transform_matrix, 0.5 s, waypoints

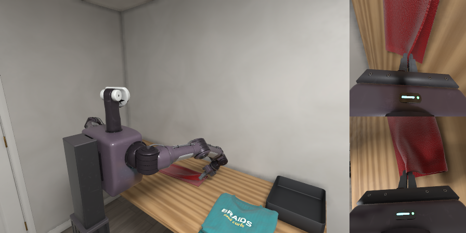R 607 -152 45, -30 57 -76, 92 -3 -38, 3. L 528 350 40, 57 6 -82, -82 -9 -57, 3. Base. Camera -375 -772 779, 73 64 -24, 66 -75 0
right matrix: 0.245 0.923 -0.296 0.607 0.819 -0.033 0.573 -0.152 0.519 -0.383 -0.764 0.045; gripper: 0.003
left matrix: 0.109 -0.816 0.568 0.528 -0.994 -0.093 0.058 0.350 0.006 -0.571 -0.821 0.040; gripper: 0.003
base: 0.000 0.000 0.000

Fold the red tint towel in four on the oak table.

right matrix: 0.304 0.886 -0.349 0.594 0.817 -0.054 0.575 -0.152 0.490 -0.460 -0.740 0.045; gripper: 0.000
left matrix: 0.110 -0.785 0.609 0.514 -0.994 -0.086 0.068 0.348 -0.001 -0.613 -0.790 0.035; gripper: 0.000
